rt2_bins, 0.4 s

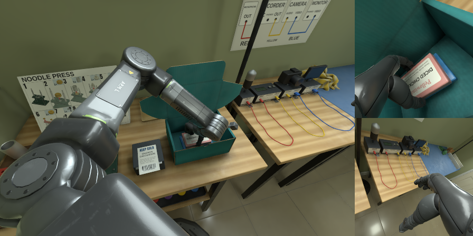R 518 -155 347, 0 0 -100, 100 0 0, 96, tips 15 -12 123, 21 106 124, 4 106 125, -13 107 122, -28 104 102. L 421 231 36, -14 11 -98, -62 -79 0, 75, tips 14 -3 124, 24 -92 125, 7 -93 125, -10 -43 56, -22 -42 51. Base. Head 37 46. Camera 59 49 594, 54 42 -73, 61 -79 0

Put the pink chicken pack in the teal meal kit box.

0 128 128 128 128 128 128 0 128 128 128 128 128 128 128 128 128 128 128 128 128 128 128 128 128 144 128 128 126 43 128 143 128 128 119 128 128 120 128 128 128 128 128 128 128 128 128 128 128 128
